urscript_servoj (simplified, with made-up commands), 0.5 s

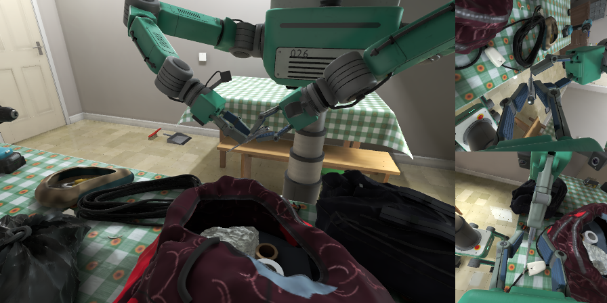R joints 114 49 47 110 -15 -32 93, 472 -154 198, 0 82 -57, 100 0 -1, 30. L joints 112 10 55 98 -15 -15 26, 472 -118 207, -1 -78 -63, 0 -63 78, 11. Torso joints 322. Base. Camera 1013 -6 421, -85 -30 -43, -33 94 1
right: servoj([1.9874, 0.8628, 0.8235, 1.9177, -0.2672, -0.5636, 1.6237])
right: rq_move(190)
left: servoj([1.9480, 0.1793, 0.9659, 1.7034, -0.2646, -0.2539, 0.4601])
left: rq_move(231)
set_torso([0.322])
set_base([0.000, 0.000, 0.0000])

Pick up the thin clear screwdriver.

right: servoj([2.0260, 0.8993, 0.7839, 2.0501, -0.3876, -0.3175, 1.8455])
right: rq_move(155)
left: servoj([2.1331, 0.1737, 0.8453, 1.7164, -0.2786, -0.4125, 0.5589])
left: rq_move(255)
set_base([0.000, 0.000, 0.0002])
